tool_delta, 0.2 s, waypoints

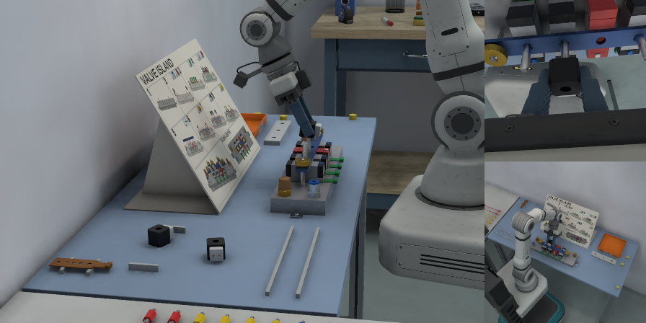R 124 439 1570, 42 90 -8, 20 -1 98, 30. Camera 566, -1 31 95, 100 2 0

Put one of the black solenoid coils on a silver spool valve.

R505500510500500500472
